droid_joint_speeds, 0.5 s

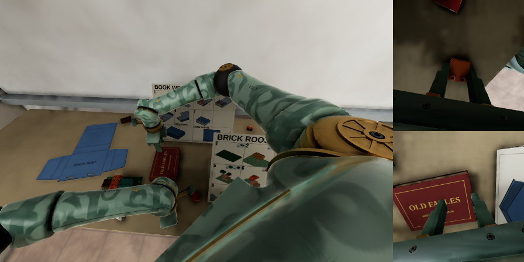R joints 91 30 -107 86 -119 82 -14, 515 -160 83, 0 0 -100, 75 -66 0, 42. L joints 81 -2 -118 106 89 -83 24, 265 -46 20, 0 0 -100, -89 45 0, 30. Torso joints 321. Base. Head -41 49. Camera 132 -52 594, 50 -44 -75, -66 -75 0

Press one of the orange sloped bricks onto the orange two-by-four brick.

[0.00, 0.00, 0.00, 0.00, 0.00, 0.00, 0.00, 0.62, 0.25, 0.18, 0.14, 0.12, 0.32, -0.10, -0.74, 0.81, 0.000, 0.000, 0.000, 0.000, 0.00, 0.00]
